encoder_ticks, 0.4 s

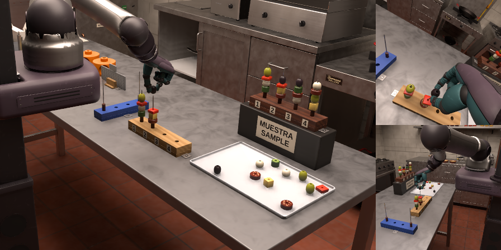R joints -70 80 -74 141 136 78 -84, 394 80 167, -2 21 -98, 99 11 0, 6, tips 15 32 124, 16 61 125, 7 45 63, -10 43 56, -22 42 51. Torso joints 858. Base. Camera -319 -1090 657, 54 74 -41, 82 -57 5
1255,2957,1207,3657,3595,2937,1093,6,15,32,124,16,61,125,7,45,63,-10,43,56,-22,42,51,858,0,0,2048

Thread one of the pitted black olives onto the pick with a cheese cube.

1259,2961,1213,3657,3600,2940,1088,0,16,40,122,17,53,123,7,45,63,-11,43,55,-21,41,51,858,0,0,2048
